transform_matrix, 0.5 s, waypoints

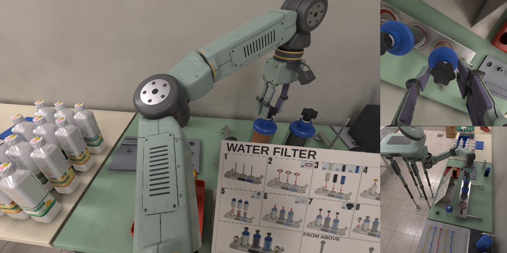R 699 -250 261, 0 0 -100, -33 94 0, 50. Base. Camera 242 -1 545, 79 -1 -61, -1 -100 0
matrix: -0.943 -0.333 0.002 0.699 -0.333 0.943 0.003 -0.250 -0.003 0.002 -1.000 0.261; gripper: 0.050
base: 0.000 0.000 0.000

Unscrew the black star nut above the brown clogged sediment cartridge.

matrix: -0.909 0.417 0.001 0.699 0.417 0.909 0.002 -0.250 0.000 0.002 -1.000 0.261; gripper: 0.029
